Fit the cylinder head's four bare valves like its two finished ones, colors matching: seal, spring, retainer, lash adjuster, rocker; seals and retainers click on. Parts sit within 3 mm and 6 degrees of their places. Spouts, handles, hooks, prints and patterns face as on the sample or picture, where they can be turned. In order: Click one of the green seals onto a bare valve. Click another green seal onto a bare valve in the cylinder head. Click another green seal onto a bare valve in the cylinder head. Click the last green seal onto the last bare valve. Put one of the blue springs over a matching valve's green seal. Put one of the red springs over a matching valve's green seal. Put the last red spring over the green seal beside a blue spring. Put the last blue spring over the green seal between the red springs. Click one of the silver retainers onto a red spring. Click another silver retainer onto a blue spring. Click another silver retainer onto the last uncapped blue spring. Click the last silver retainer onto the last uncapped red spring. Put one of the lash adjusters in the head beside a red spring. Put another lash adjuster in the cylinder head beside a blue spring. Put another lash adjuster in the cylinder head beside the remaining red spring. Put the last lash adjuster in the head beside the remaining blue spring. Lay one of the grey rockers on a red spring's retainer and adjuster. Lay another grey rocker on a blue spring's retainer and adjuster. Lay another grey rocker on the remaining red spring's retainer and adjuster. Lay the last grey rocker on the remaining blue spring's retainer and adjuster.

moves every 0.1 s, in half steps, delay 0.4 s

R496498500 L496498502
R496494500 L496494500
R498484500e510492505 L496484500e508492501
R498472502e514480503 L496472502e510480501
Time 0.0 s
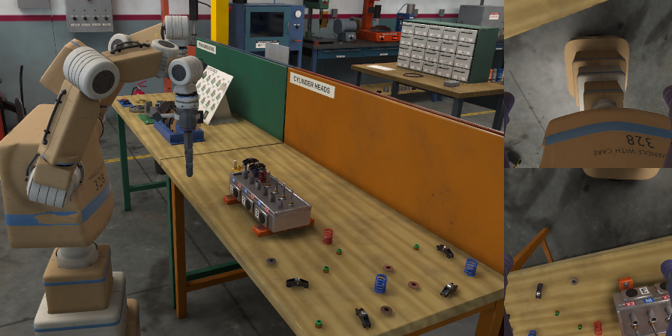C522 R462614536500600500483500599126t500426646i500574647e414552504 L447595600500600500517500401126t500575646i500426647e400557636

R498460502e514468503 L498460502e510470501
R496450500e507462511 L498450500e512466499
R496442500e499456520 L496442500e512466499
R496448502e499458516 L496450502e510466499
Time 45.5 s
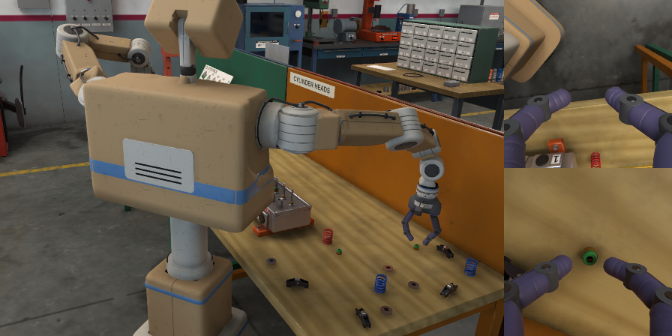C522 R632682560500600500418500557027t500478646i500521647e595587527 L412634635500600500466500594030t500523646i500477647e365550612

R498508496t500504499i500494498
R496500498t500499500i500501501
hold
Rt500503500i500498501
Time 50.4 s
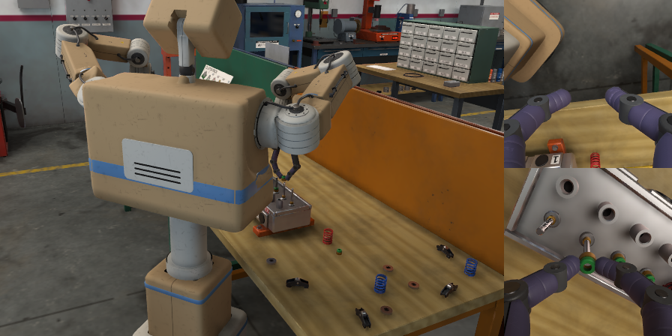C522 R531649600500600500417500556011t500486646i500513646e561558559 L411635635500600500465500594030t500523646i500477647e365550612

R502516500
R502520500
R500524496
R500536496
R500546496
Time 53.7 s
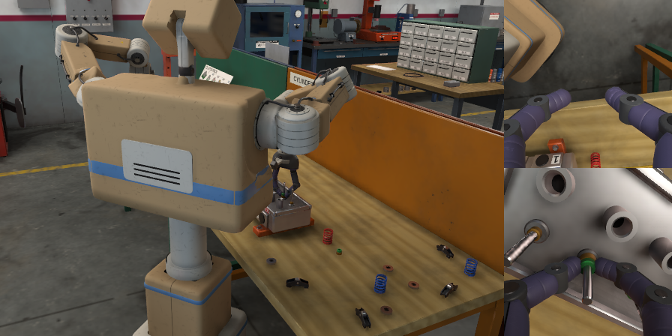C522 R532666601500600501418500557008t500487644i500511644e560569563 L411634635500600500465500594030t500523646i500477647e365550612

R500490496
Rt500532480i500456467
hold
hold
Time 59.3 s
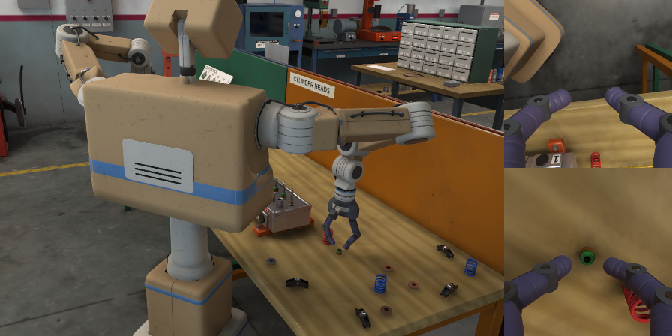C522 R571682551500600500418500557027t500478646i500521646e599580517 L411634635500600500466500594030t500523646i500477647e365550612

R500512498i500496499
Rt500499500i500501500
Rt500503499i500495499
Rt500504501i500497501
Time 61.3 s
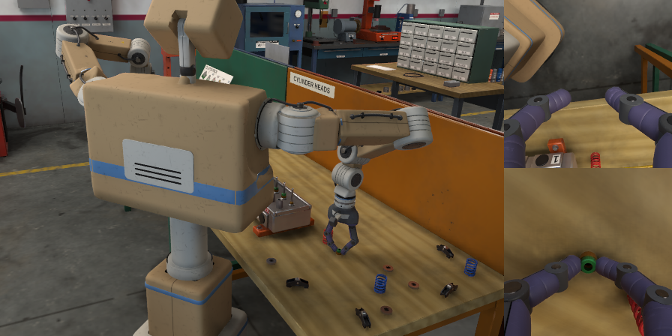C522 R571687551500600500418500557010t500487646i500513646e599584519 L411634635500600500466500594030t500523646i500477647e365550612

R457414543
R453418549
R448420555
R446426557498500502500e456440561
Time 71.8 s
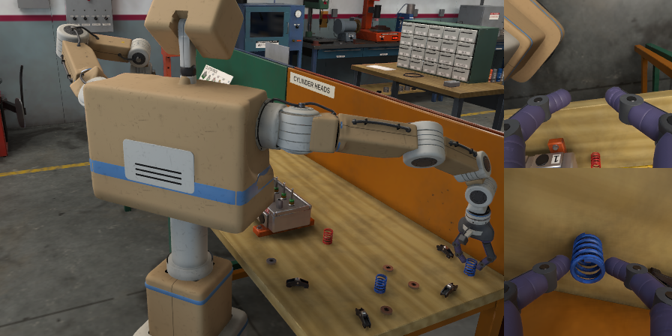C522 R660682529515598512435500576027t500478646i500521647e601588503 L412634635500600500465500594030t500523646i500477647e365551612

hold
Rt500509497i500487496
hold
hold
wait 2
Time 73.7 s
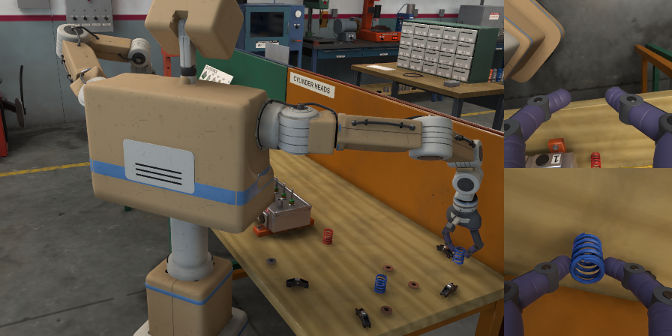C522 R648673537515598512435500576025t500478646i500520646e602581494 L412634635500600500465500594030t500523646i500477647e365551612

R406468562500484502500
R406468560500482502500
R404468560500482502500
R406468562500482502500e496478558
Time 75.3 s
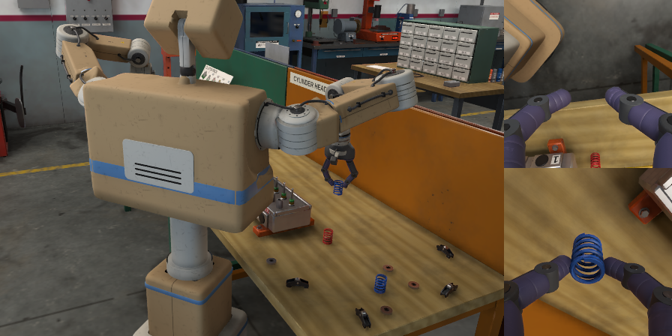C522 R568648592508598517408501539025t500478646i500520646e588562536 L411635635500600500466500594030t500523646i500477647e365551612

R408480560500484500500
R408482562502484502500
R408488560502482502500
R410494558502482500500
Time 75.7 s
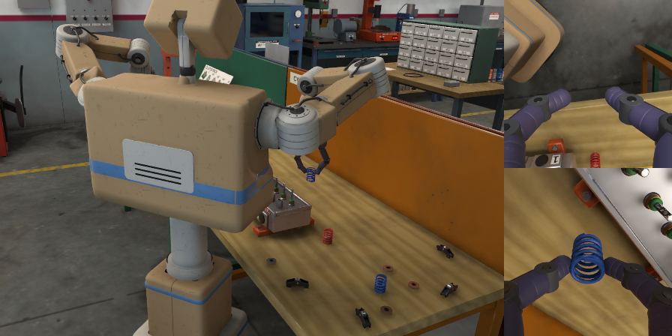C522 R548644605506598518403501526025t500478646i500520646e573559551 L411635635500600500465500594030t500523646i500477647e365551612

R427508547502486500500
R446518534502488500500
R475512516
R492502503
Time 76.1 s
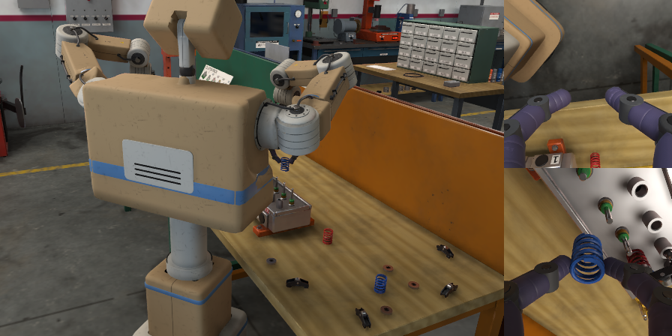C522 R528642619503598518401501514025t500478646i500520646e554559563 L411635635500600500466500594030t500523646i500477647e365551612

hold
hold
R502498496
hold
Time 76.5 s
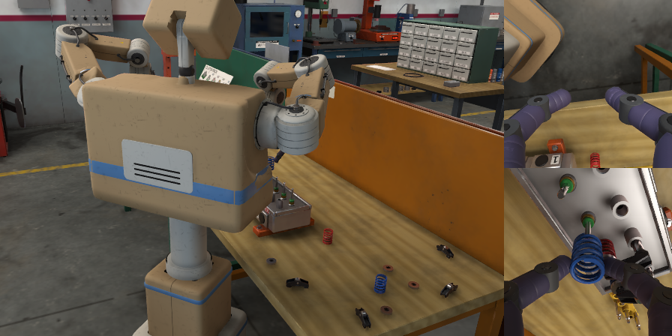C522 R520644625502598519400501508025t500478646i500520646e545562566 L411635635500600500466500594030t500523646i500477647e365550612

hold
R506500494
R507500492
hold
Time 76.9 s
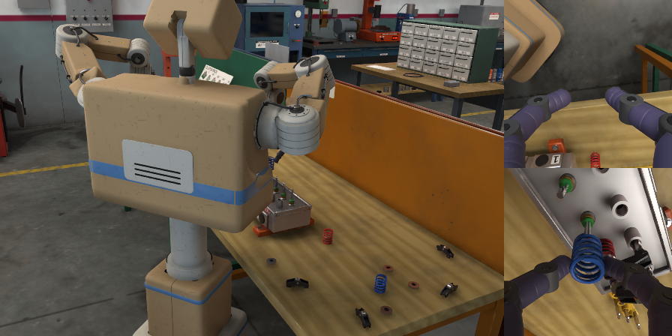C522 R520645625502598519400501508025t500478646i500520646e546562566 L411635635500600500465500594030t500523646i500477647e365551612

hold
hold
R498522496500500502500
R496546494498500502500
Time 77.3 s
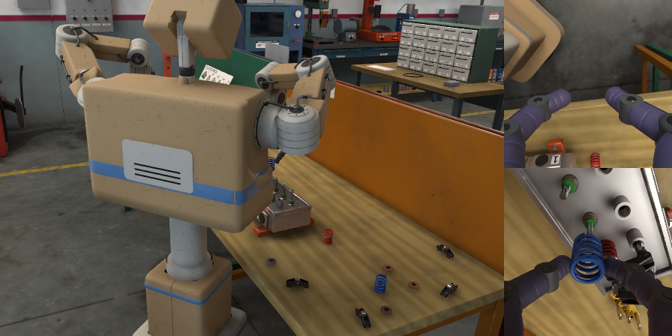C522 R521645624502598519400501508025t500478646i500520646e546562566 L411635635500600500466500594030t500523646i500477647e365551612

R498558494e491534509
R500560496
R500548496
R500528496
R502510496
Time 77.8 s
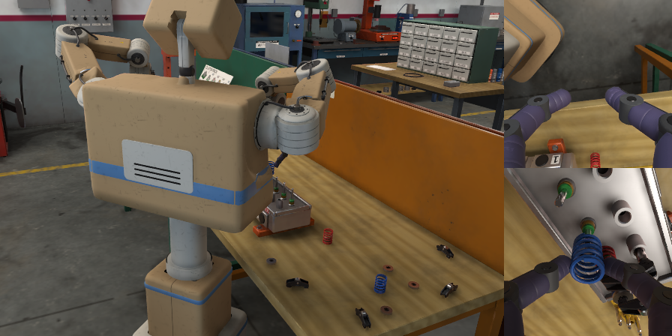C522 R520652624501598518400500508025t500478646i500520646e546567567 L411635635500600500465500594030t500523646i500477647e365550612

hold
R500498496
R500498496
hold
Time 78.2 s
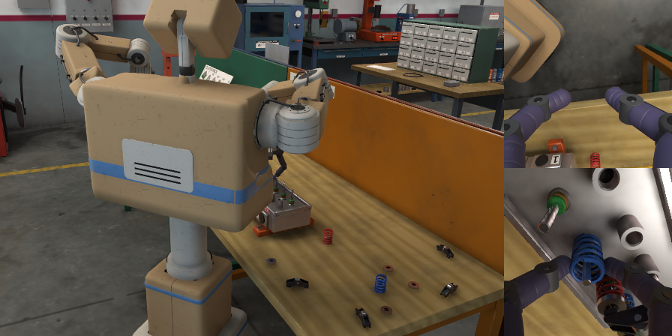C522 R520661624501598518400500508025t500478646i500520646e546572568 L411635635500600500466500594030t500523646i500477647e365550612

hold
Rt500504499i500494498
Rt500500499i500499500
Rt500498500i500502500
Rt500496500i500504500
Rt500496500i500504500
hold
Rt500499500i500503500
hold
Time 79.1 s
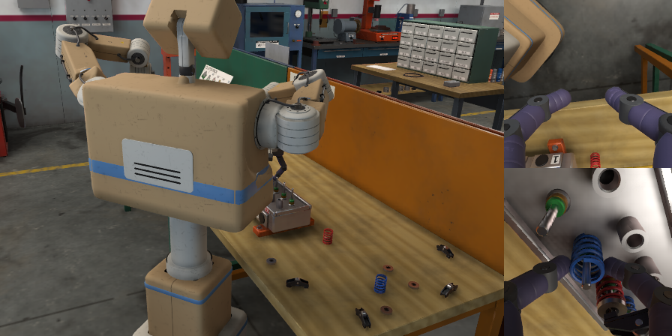C522 R520661624501598518400500508028t500477645i500521647e546572568 L411635635500600500466500594030t500523646i500477647e365550612

R500484496i500502500
R500458496
R503434488494500502500
R505418478482500501500
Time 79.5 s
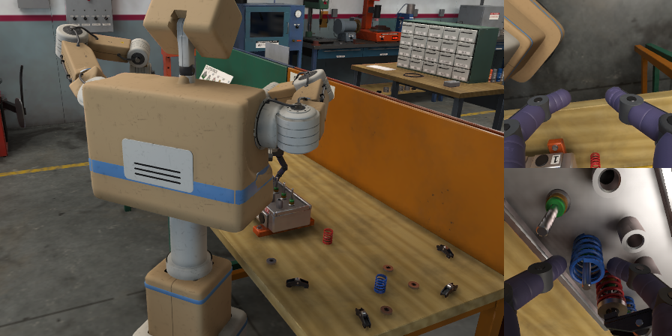C522 R520661624501598518400500508035t500473645i500525647e546572568 L411635635500600500466500594030t500523646i500477647e365550612

R506426470476500500500
R504448470476500502500t500499501e452466501
R503470478482500503500e458478501
R503486488
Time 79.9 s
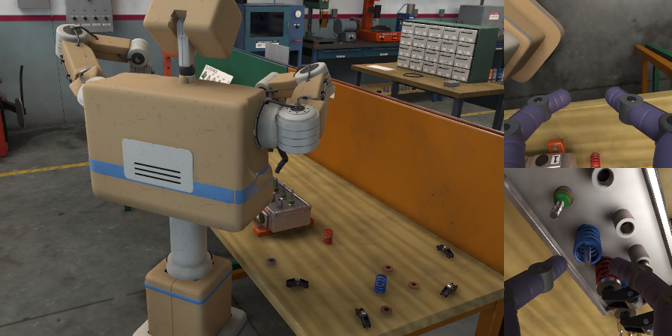C522 R521649622501599513400500508036t500474646i500526647e544564567 L411634635500600500465500594030t500523646i500477647e365550612

R502496494498500500500
R502498494
hold
B500501497
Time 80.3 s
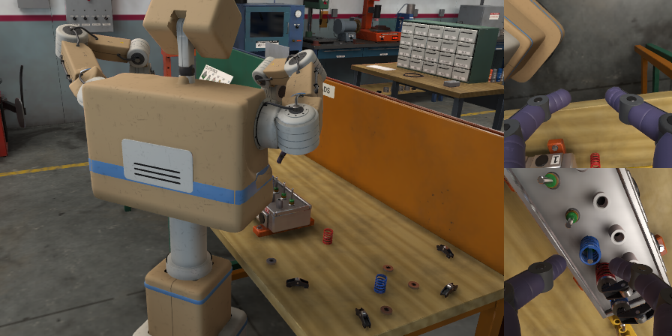C522 R521642618500600500400500508037t500473646i500526647e539559567 L411635635500600500465500594030t500523646i500477647e365550612

B500505487
B501511473
B501517459
B501522447
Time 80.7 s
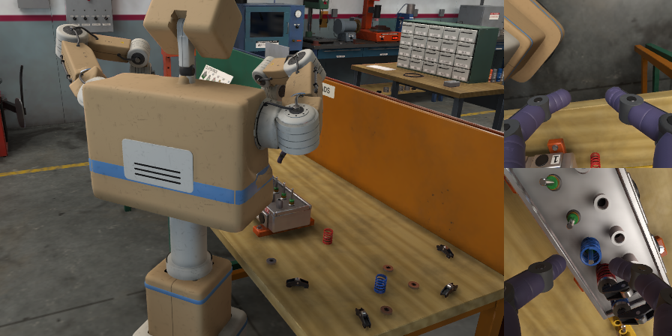C522 R521642618500600500400500509037t500473646i500526647e538559567 L411635636500600500466500594030t500523646i500477647e365550613

B502525437
B502528430
B502529426
B503529426
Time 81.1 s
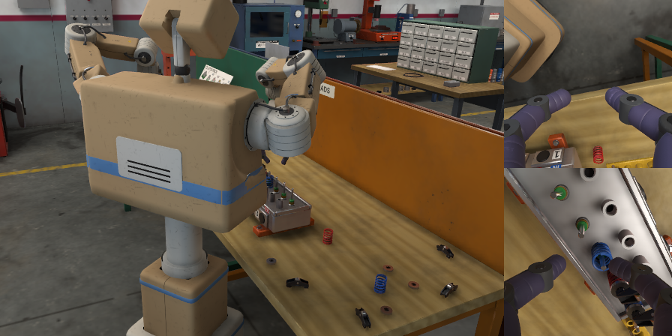C522 R526642614500600500402500520037t500473646i500526647e537559561 L419635644500600500477500597030t500523646i500477647e370550626

B503529428
B502527434
B501523442
B501519453
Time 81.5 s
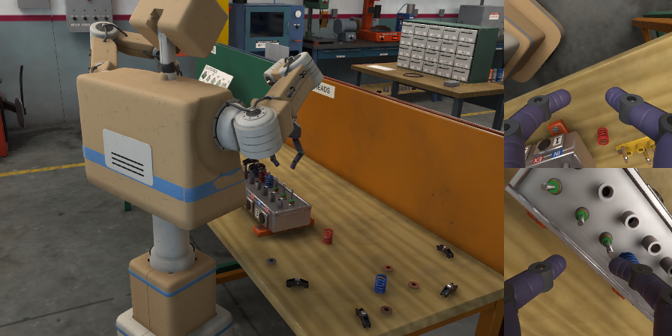C522 R534642605500600500409500541037t500473646i500526647e533559551 L436635657500600500498500600030t500523646i500477647e385550650

B501514466
B501508480
hold
hold
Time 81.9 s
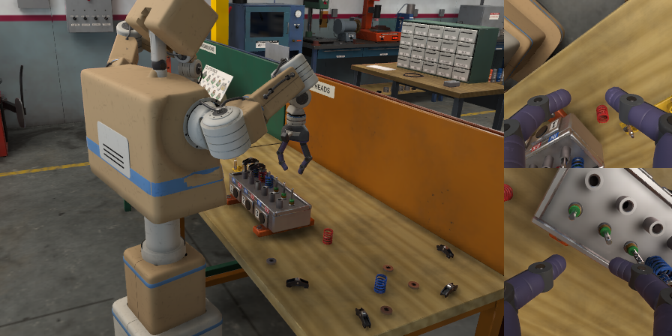C522 R538642596500600500417500556037t500473646i500526647e529559543 L451635665500600499516501599030t500523646i500477647e400550667

hold
hold
hold
hold
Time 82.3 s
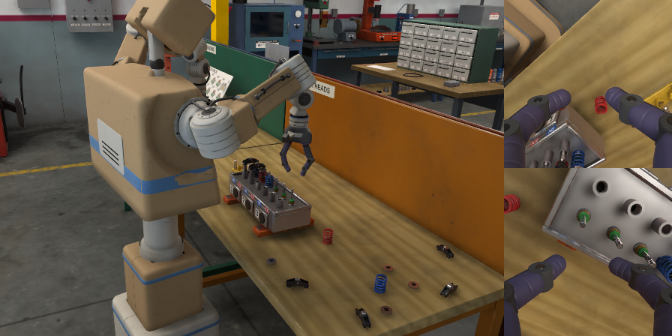C522 R539642595500600500419500559037t500473646i500526647e528559541 L455634666500600500519500598030t500523646i500477647e403550670

hold
hold
R509492485t500499500i500502500
R520490471
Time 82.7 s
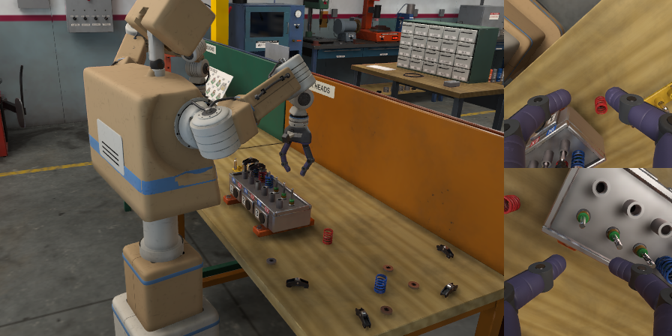C522 R539642595500600500419500559037t500473646i500526647e527559542 L454635666500600500519500598030t500523646i500477647e403550670

R537508452500498500500
R550530439
R552546437
R550556439500498500500
R548564443
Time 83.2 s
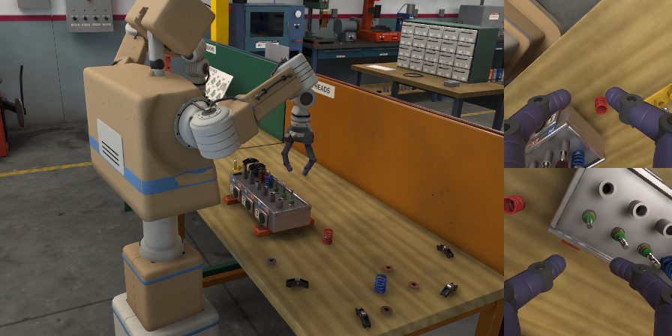C522 R542641591500600500419500558039t500472646i500528647e533558537 L454635666500600500519500598030t500523646i500477647e403550670

R544568447
R539574451
R535576456
R530572464500498498500
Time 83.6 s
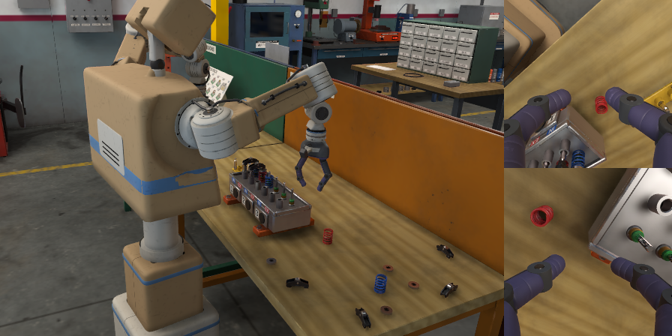C522 R554652579499600500418500557040t500472646i500528647e543564527 L454635666500600500519500598030t500523646i500477647e403550670

R522558473
R511532483
R501508492
hold
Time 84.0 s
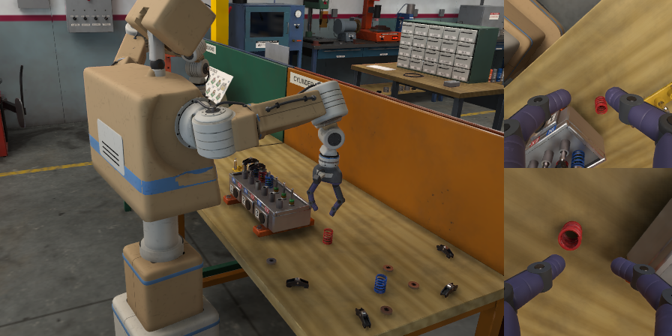C522 R562669569499600500418500557040t500472646i500528647e547575523 L454635666500600500519500598030t500523646i500477647e403550670

hold
hold
hold
hold
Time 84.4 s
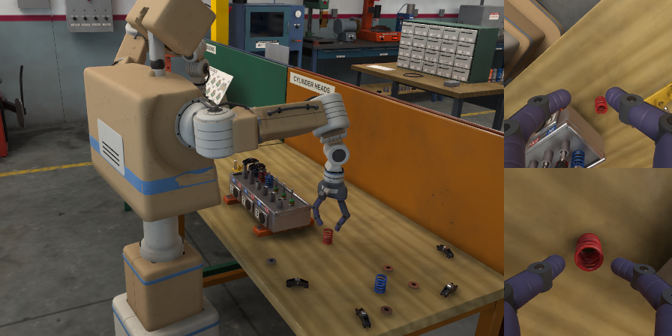C522 R565675567500600500417500556040t500472646i500528647e548578522 L454635666500600500519500598030t500523646i500477647e403550670

R498496498
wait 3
R500514498502500500500
R502528500t500501500i500499500
R502532500t500505499i500494499
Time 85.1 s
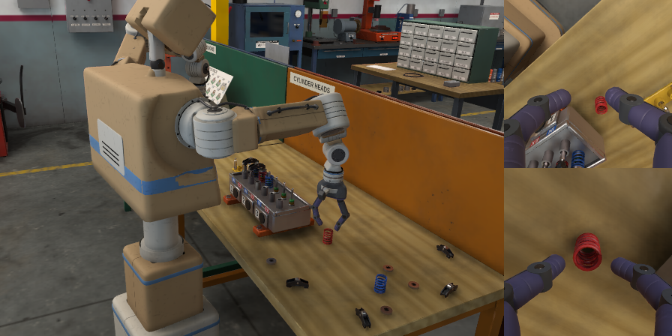C522 R565675567500600500417500557040t500472646i500528647e548577522 L454635666500600500519500598030t500523646i500477647e403550670

R500526498t500503500i500497500
Rt500504499i500495499
R498502496t500499500i500501500
Rt500499500i500501500
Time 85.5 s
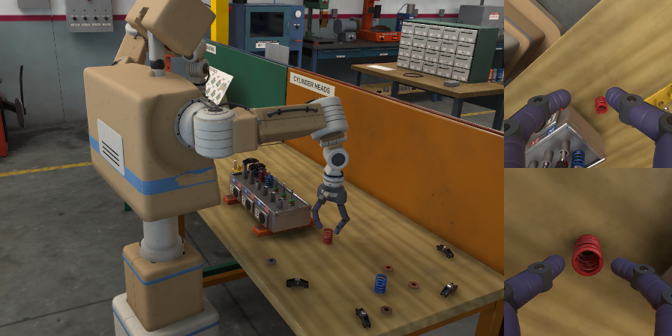C522 R565680568500600500417500556038t500473646i500527647e547581523 L454635666500600500519500598030t500523646i500477647e403550670

Rt500504500i500496500
Ri500496500
hold
Rt500501500i500500501
Rt500503499i500495499
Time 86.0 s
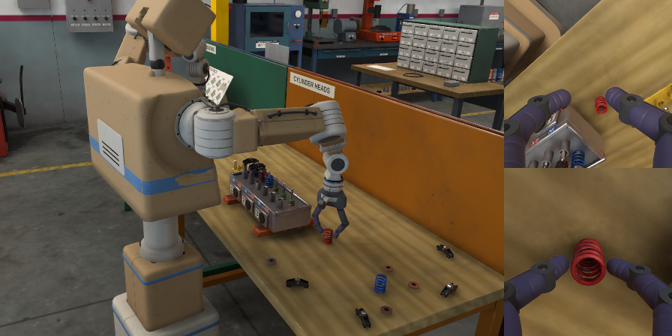C522 R565682568500600500417500556034t500475646i500525646e547583524 L454635666500600500519500598030t500523646i500477647e403550670

Rt500506498i500490497
Rt500508497i500487495
Ri500488496
Rt500509497i500488496
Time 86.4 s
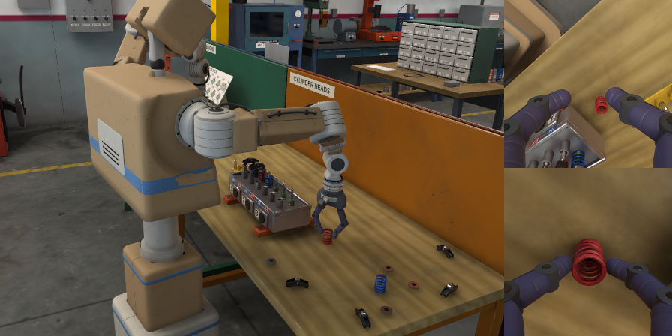C522 R565682568500600500417500556028t500478646i500523647e547583524 L454635666500600500519500598030t500523646i500477647e403550670

hold
hold
R496470500
R492442503
R479420511
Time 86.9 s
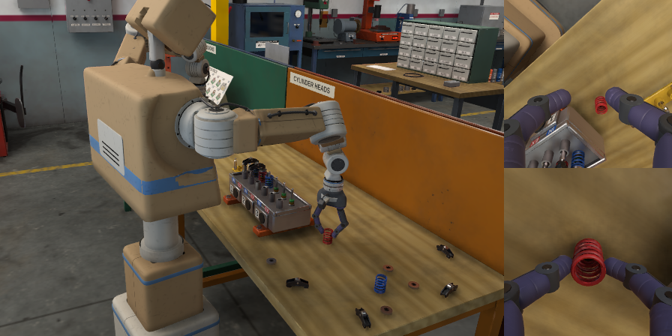C522 R565682568500600500417500556025t500479645i500521646e547583524 L454635666500600500519500598030t500523646i500477647e403550670

R469408518
R460404525
R454406529
R450412533
